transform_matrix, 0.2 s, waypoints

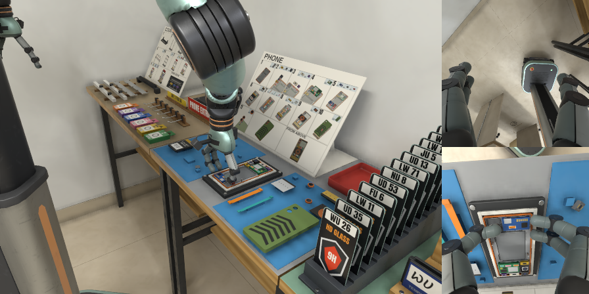R 203 -393 806, 3 1 -100, 76 65 3, 40, tips 0 -29 129, 12 28 131, -12 28 131. L 469 332 1027, 0 0 -100, 0 -100 0, 126, tips 0 75 145, 12 -74 147, -12 -74 147. Base. Camera -541 -486 1283, 88 11 -46, 12 -99 0
right matrix: -0.646 0.762 0.034 0.203 0.763 0.647 0.006 -0.393 -0.017 0.030 -0.999 0.806; gripper: 0.040; thumb: 0.000 -0.029 0.129; index: 0.012 0.028 0.131; middle: -0.012 0.028 0.131
left matrix: 1.000 0.000 -0.002 0.469 0.000 -1.000 -0.001 0.332 -0.002 0.001 -1.000 1.027; gripper: 0.126; thumb: 0.000 0.075 0.145; index: 0.012 -0.074 0.147; middle: -0.012 -0.074 0.147
base: 0.000 0.000 0.000

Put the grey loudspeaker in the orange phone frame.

right matrix: -0.704 0.710 -0.001 0.208 0.710 0.704 -0.005 -0.388 -0.003 -0.004 -1.000 0.809; gripper: 0.016; thumb: 0.000 -0.016 0.129; index: 0.012 0.016 0.131; middle: -0.012 0.016 0.131
left matrix: 1.000 0.000 -0.001 0.469 0.000 -1.000 -0.002 0.332 -0.001 0.002 -1.000 1.028
